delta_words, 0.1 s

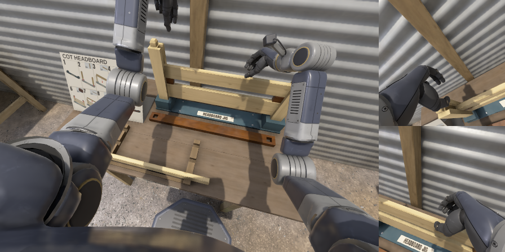R 229 375 506, -42 87 25, 25 -16 96, 31, tips 15 24 124, 22 70 125, 4 70 126, -13 71 122, -28 72 109. L -67 248 599, 0 100 6, -20 6 -98, 40, tips 15 -21 124, 23 -75 125, 6 -77 125, -10 -40 66, -21 -39 59. Base. Camera 1379, 0 84 55, 100 0 0

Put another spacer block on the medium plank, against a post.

R right 0t500500500i500500500m500500500r500500500l500500500 L left 26 up 32 away 9 ccw 1 tipleft 9 close 19t501484497i500511499m500511498r500500499l500500499 B500500500
